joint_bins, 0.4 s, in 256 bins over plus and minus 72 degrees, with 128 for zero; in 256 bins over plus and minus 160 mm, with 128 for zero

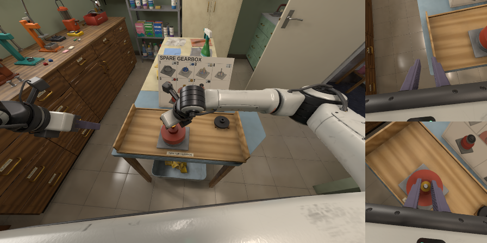R joints 74 24 -86 111 -128 77 58, 477 9 136, 41 24 -88, 50 -86 0, 26. L joints 47 82 -49 130 -113 67 37, 451 318 189, 49 -11 -87, -21 -98 0, 30. Torso joints 391. Base. Head -5 52. Camera 145 -7 572, 61 -6 -79, -9 -100 0

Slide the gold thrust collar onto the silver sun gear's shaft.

126 128 127 127 126 126 128 0 128 128 128 128 128 128 128 59 128 128 128 128 128 128
